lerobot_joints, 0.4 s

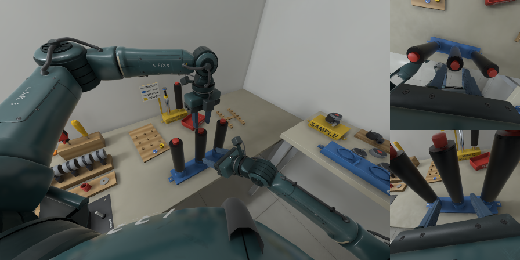R joints 33 33 -61 115 33 -41 13, 436 36 153, 47 72 -51, 84 -54 1, 70. L joints 103 28 -98 93 -79 88 -70, 475 95 288, 0 0 -100, 71 -70 0, 40. Torso joints 378. Base. Head 15 43. Camera 109 22 601, 70 19 -69, 26 -97 0
{"right_j1.pos": 32.5, "right_j2.pos": 32.6, "right_j3.pos": -61.4, "right_j4.pos": 115.2, "right_j5.pos": 32.9, "right_j6.pos": -41.3, "right_j7.pos": 12.9, "right_grip.pos": 63, "left_j1.pos": 102.9, "left_j2.pos": 27.9, "left_j3.pos": -97.9, "left_j4.pos": 93.1, "left_j5.pos": -78.7, "left_j6.pos": 87.7, "left_j7.pos": -70.2, "left_grip.pos": 36, "t1.pos": 378.5, "forward.pos": 0.0, "left.pos": 0.0, "turn_left.pos": 0.0, "pan.pos": 15.1, "tilt.pos": 43.4}

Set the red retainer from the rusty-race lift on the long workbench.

{"right_j1.pos": 33.3, "right_j2.pos": 30.5, "right_j3.pos": -61.7, "right_j4.pos": 113.5, "right_j5.pos": 32.5, "right_j6.pos": -41.9, "right_j7.pos": 12.9, "right_grip.pos": 58, "left_j1.pos": 101.9, "left_j2.pos": 28.1, "left_j3.pos": -98.3, "left_j4.pos": 93.5, "left_j5.pos": -79.6, "left_j6.pos": 86.8, "left_j7.pos": -70.0, "left_grip.pos": 30, "t1.pos": 378.4, "forward.pos": -0.1, "left.pos": -0.2, "turn_left.pos": 0.0, "pan.pos": 14.9, "tilt.pos": 43.4}
